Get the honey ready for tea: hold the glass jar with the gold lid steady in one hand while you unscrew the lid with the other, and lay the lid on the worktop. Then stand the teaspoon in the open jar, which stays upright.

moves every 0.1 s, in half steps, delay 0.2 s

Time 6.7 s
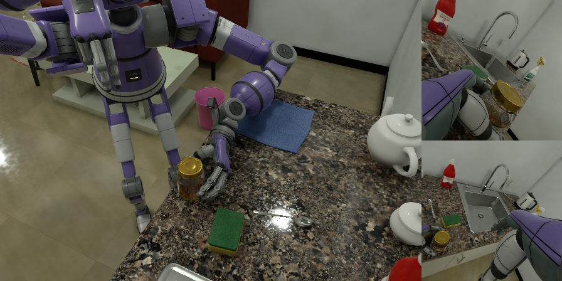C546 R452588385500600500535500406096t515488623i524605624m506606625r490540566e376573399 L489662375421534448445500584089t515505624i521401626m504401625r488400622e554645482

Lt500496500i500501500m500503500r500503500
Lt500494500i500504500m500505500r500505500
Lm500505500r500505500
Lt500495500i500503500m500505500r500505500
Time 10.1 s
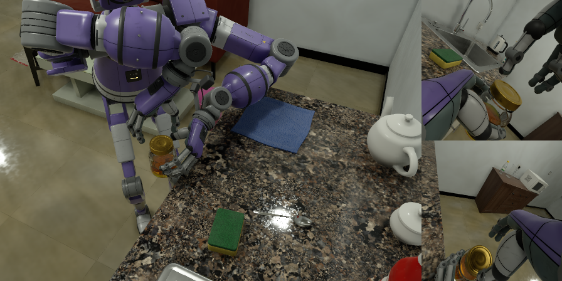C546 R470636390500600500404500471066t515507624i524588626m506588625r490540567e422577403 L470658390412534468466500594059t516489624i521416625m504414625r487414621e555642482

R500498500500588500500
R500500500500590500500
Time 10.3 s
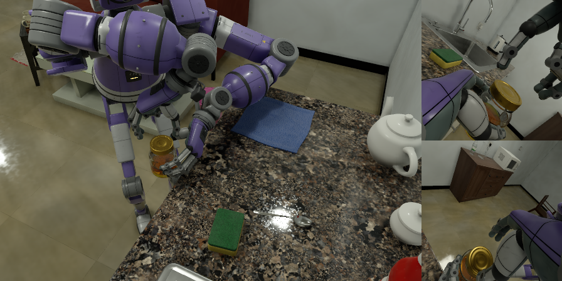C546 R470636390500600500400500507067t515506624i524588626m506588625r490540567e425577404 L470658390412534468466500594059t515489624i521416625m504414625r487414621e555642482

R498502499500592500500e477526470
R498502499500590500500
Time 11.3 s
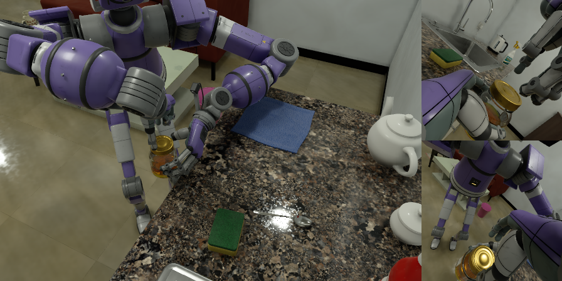C546 R470636390499600500518500598067t515506624i524588626m506588625r490540567e403582393 L470658390412534468466500594059t515489624i521416625m504414625r487414621e555642482

R498500499500568500500e432502501
R500500500500556500500e445510498 Lt502453485i500529495
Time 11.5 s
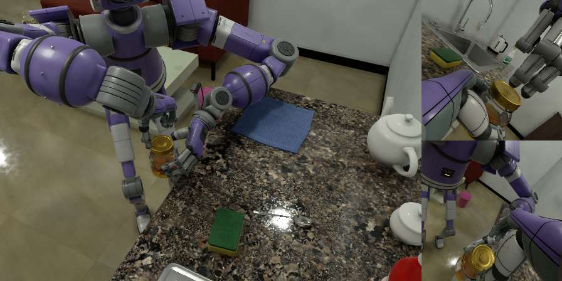C546 R470636390500600500549500587067t515506624i524588626m506588625r490540567e394580394 L470658390412534468466500594059t515489624i521416625m504414625r487414621e555642482

R499500502499540497500
R499500502499524497500
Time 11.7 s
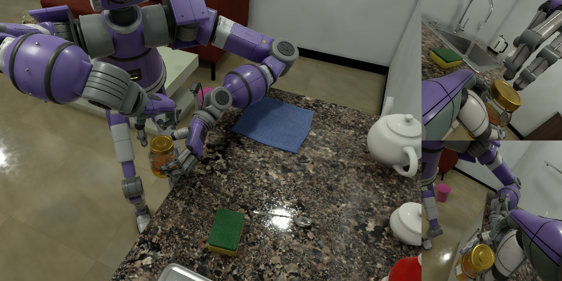C546 R470636390499600500570500571067t515506624i524588626m506588625r490540567e387580394 L470658390412534468466500594059t515489624i521416625m504414625r487414621e555642482

hold
hold
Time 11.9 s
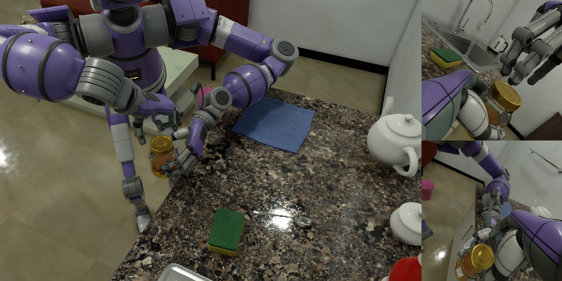C546 R470636390500600500580500559067t515506624i524588626m506588625r490540567e383580394 L470658390412534468466500594059t515489624i521416625m504414625r487414621e555642482

hold
R502514501
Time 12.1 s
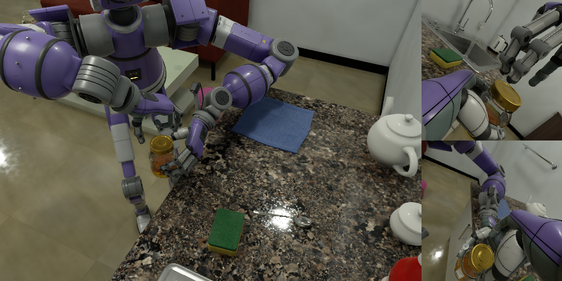C546 R470636390500600500583500556067t515506624i524588626m506588625r490540567e381580394 L470658390412534468466500594059t515489624i521416625m504414625r487414621e555642482

R502526501
R502532501
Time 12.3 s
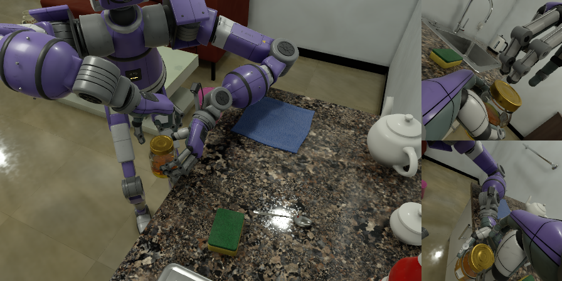C546 R470636390501600500583500556067t515506624i524588626m506588625r490540567e382580394 L470658390412534468466500594059t515489624i521416625m504414625r487414621e555642482

R503532499
R502528501
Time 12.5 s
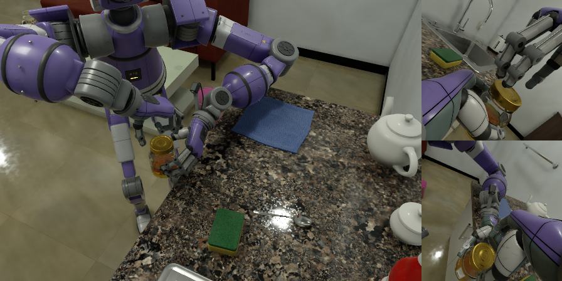C546 R470638390500600500583500556067t515506624i524588626m506588625r490540567e382581394 L470658390412534468466500594059t515489624i521416625m504414625r487414621e555642482

R502522501
R502512501
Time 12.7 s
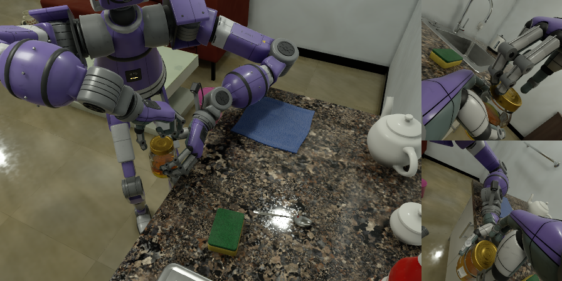C546 R470642390500600500583500556067t515506624i524588626m506588625r490540567e382582393 L470658390412534468466500594059t515489624i521416625m504414625r487414621e555642482

hold
hold
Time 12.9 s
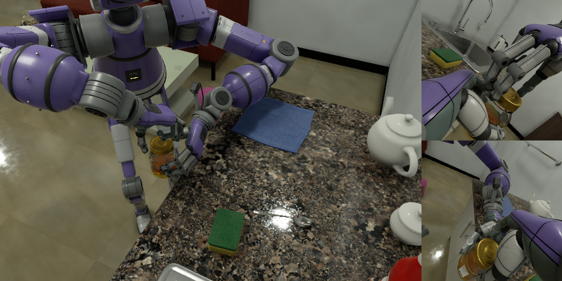C546 R471645390500600500583500556067t515506624i524588626m506588625r490540567e383583392 L470658390412534468466500594059t515489624i521416625m504414625r487414621e555642482

Rt500503500i500498500m500497500
Rt500505500i500496500m500495500
Rm500495500
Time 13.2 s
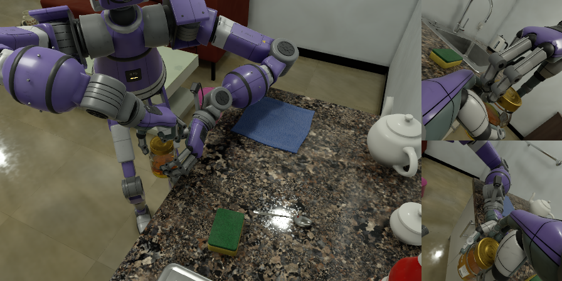C546 R471645390500600500583500556067t515506624i524588626m506588625r490540567e383583392 L470658390412534468466500594059t515489624i521416625m504414625r487414621e555642482

Rt500504500i500496500m500495500
Rt500504500i500496500m500495500
